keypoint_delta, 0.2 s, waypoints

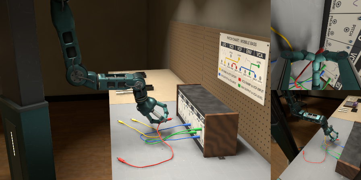R 134 513 1290, 76 64 2, 60 -70 -38, 1, tips 0 -10 137, 5 3 134, -9 5 136. Base. Camera 576, -1 27 96, 100 2 0

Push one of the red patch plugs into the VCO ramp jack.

R526500539499502491491512487t500507496i495497497m508495494 B500500500
